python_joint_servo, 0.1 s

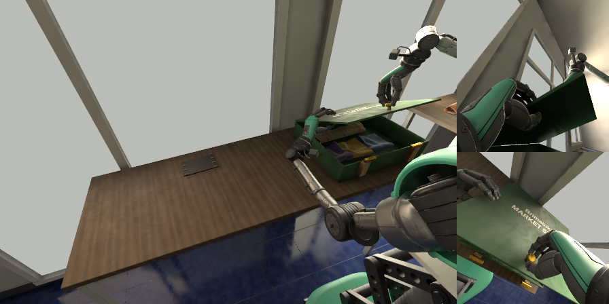R joints 86 46 -64 99 78 -103 48, 478 -176 282, -40 0 -91, 91 0 -40, 14, tips 15 35 124, 21 65 125, 4 63 125, -12 59 122, -28 61 109. L joints 28 0 -6 64 130 -67 -70, 551 0 220, 4 -100 6, -51 -7 -86, 24, tips 15 -27 124, 21 -67 125, 4 -66 125, -12 -67 122, -28 -68 109. Torso joints 325. Base. Camera -63 588 700, 75 -17 -63, -29 -95 -8
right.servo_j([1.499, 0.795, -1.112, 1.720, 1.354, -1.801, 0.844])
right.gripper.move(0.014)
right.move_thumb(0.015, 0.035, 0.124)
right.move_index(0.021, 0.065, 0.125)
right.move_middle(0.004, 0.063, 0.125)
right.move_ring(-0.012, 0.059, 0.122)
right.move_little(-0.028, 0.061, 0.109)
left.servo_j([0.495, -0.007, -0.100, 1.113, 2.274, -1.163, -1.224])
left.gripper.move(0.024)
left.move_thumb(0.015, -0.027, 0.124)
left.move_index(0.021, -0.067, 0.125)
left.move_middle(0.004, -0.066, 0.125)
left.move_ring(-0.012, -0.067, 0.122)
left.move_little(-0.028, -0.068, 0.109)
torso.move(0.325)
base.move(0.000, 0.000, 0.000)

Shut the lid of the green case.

right.gripper.move(0.000)
right.move_thumb(0.016, 0.047, 0.120)
right.move_index(0.021, 0.056, 0.123)
right.move_middle(0.005, 0.060, 0.124)
left.servo_j([0.494, -0.005, -0.099, 1.115, 2.275, -1.164, -1.222])
left.gripper.move(0.021)
left.move_thumb(0.015, -0.030, 0.123)
left.move_index(0.021, -0.069, 0.125)
left.move_middle(0.004, -0.069, 0.125)
left.move_ring(-0.012, -0.070, 0.122)
left.move_little(-0.028, -0.072, 0.109)
